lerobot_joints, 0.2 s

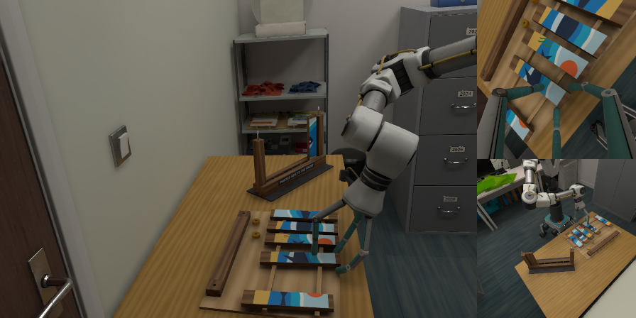R joints 62 50 -81 116 -138 79 77, 513 -164 30, 41 -6 -91, -90 13 -41, 59, tips 0 -35 199, 31 18 199, -31 19 199. Torso joints 317. Base. Camera 679 574 595, 3 -92 -38, -100 0 -8
{"j1.pos": 62.4, "j2.pos": 49.9, "j3.pos": -80.5, "j4.pos": 115.9, "j5.pos": -138.1, "j6.pos": 79.2, "j7.pos": 76.8, "grip.pos": 34, "thumb_x.pos": 0.0, "thumb_y.pos": -35.5, "thumb_z.pos": 199.2, "index_x.pos": 30.7, "index_y.pos": 17.6, "index_z.pos": 199.4, "middle_x.pos": -31.4, "middle_y.pos": 18.6, "middle_z.pos": 199.4, "t1.pos": 316.5, "forward.pos": 0.0, "left.pos": 0.0, "turn_left.pos": 0.0}

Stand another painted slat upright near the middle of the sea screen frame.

{"j1.pos": 62.4, "j2.pos": 50.0, "j3.pos": -80.5, "j4.pos": 115.9, "j5.pos": -138.1, "j6.pos": 79.2, "j7.pos": 76.8, "grip.pos": 27, "thumb_x.pos": 0.0, "thumb_y.pos": -27.5, "thumb_z.pos": 199.2, "index_x.pos": 23.7, "index_y.pos": 13.6, "index_z.pos": 199.5, "middle_x.pos": -24.4, "middle_y.pos": 14.6, "middle_z.pos": 199.4, "t1.pos": 316.5, "forward.pos": 0.0, "left.pos": 0.0, "turn_left.pos": 0.0}
